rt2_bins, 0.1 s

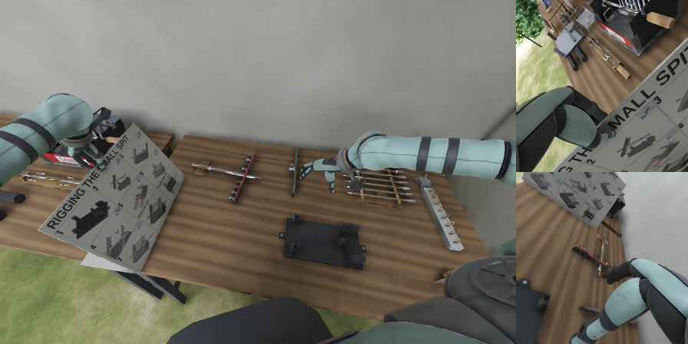R 420 -301 222, 0 1 -100, 77 64 0, 81, tips 13 -10 103, 18 89 104, 3 90 105. L 608 322 268, -9 -25 -96, -33 -91 26, 0, tips 13 -33 104, 18 -43 105, 4 -43 105. Base. Camera 78 -21 717, 65 -17 -74, -25 -97 0

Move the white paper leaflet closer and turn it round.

0 128 128 128 128 128 128 0 128 128 128 128 128 128 128 128 128 129 133 126 128 128 128 255 128 128 128 128 128 128 128 128 128 128 128 128
